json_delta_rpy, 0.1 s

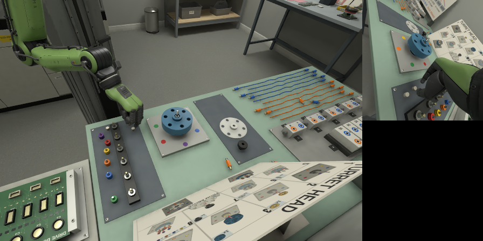R 372 -232 897, 2 -21 -98, 100 8 0, 8, tips 15 31 124, 15 64 126, 6 43 74, -10 40 66. Base. Camera 701 -514 1365, -30 60 -74, 87 49 5

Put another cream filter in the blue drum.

{"arm": {"position": {"x": -0.2, "y": -0.1, "z": -7.9}, "grip": 0.11}}
